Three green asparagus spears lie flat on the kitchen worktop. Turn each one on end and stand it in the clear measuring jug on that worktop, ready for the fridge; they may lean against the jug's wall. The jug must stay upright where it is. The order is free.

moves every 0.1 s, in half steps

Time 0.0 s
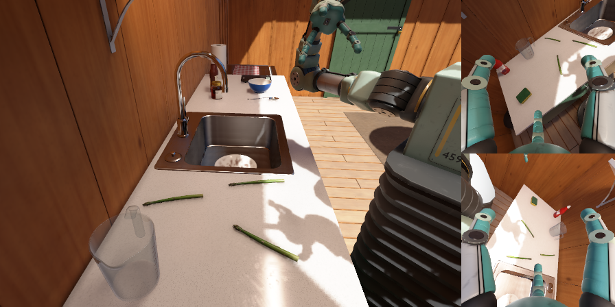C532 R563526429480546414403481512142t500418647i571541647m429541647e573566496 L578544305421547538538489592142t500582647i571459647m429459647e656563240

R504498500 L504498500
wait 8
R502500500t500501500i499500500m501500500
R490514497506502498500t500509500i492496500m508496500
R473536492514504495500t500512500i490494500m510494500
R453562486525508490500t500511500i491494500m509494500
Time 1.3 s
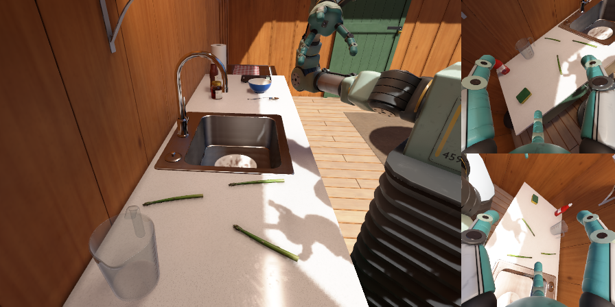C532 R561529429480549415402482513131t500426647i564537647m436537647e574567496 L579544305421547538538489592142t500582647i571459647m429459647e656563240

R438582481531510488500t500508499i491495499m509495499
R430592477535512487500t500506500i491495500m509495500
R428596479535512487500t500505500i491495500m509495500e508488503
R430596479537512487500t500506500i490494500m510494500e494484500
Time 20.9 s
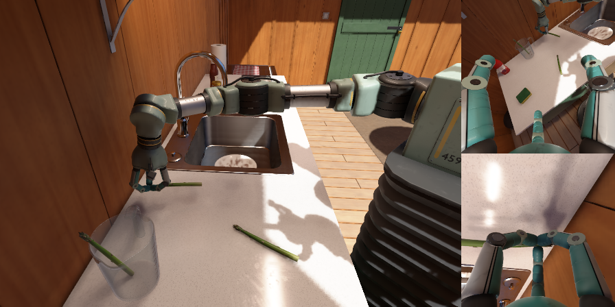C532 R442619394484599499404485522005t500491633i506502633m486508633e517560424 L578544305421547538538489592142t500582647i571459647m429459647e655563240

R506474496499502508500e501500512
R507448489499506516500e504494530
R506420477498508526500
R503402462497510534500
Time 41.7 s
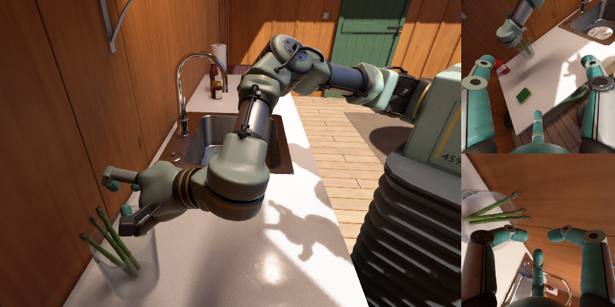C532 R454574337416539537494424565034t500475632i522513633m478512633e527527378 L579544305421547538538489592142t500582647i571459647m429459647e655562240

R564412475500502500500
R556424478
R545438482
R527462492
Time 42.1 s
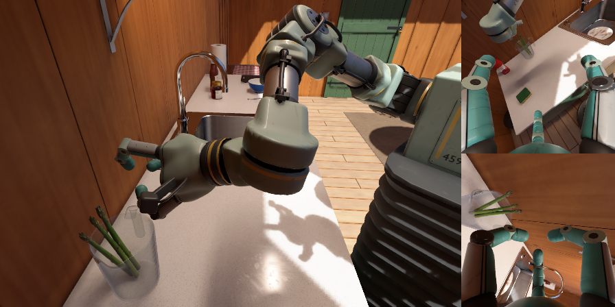C532 R463561333416539538494424565034t500475632i522513633m478512633e533516376 L579544305421547538538489592142t500582647i571459647m429459647e655563240

R512482499
hold
hold
hold
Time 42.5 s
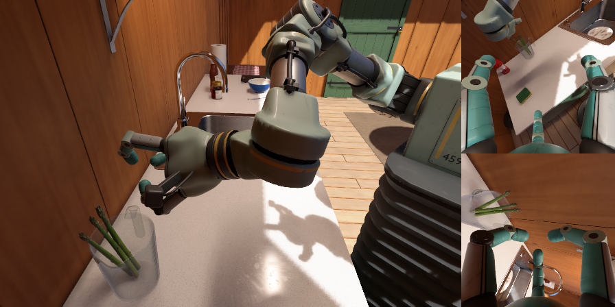C532 R465558332416539538494424565034t500475632i522513633m478512633e534515375 L579544305421547538538489592142t500582647i571459647m429459647e655563240

hold
hold
hold
hold
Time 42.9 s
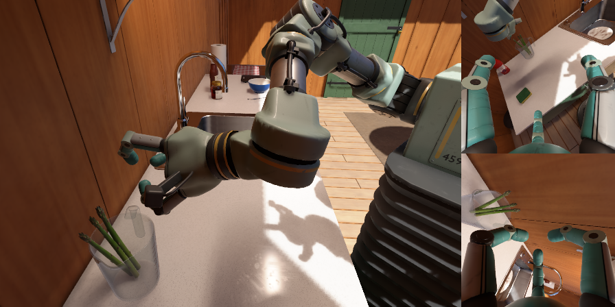C532 R465558332416539538494424565034t500475632i522513633m478512633e534515375 L579544305421547538538489592142t500582647i571459647m429459647e655563240

hold
hold
hold
hold
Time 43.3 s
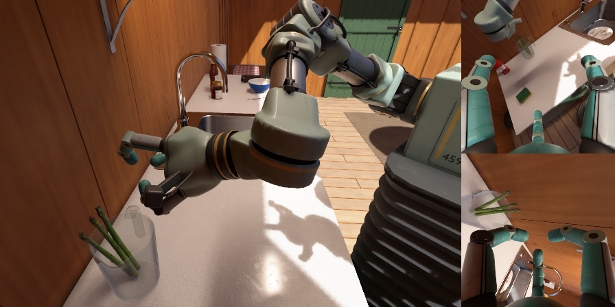C532 R465558332416539538494424565034t500475632i522513633m478512633e534515375 L579544305421547538538489592142t500582647i571459647m429459647e655562240

hold
hold
hold
hold
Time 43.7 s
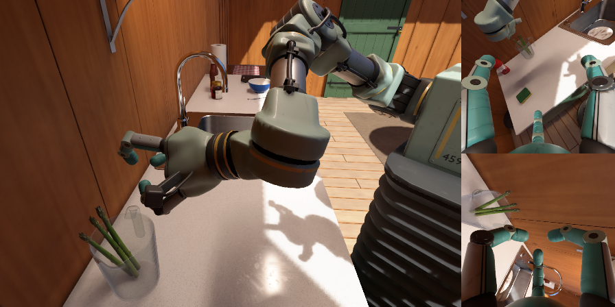C532 R465558332416539538494424565034t500475632i522513633m478512633e534515375 L579544305421547538538489592142t500582647i571459647m429459647e655563240

hold
hold
hold
hold
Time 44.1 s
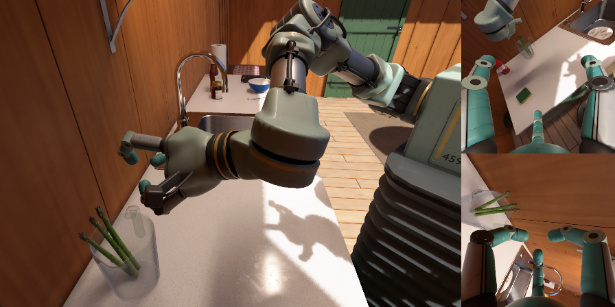C532 R465558332416539538494424565034t500475632i522513633m478512633e534515375 L579544305421547538538489592142t500582647i571459647m429459647e655563240

done
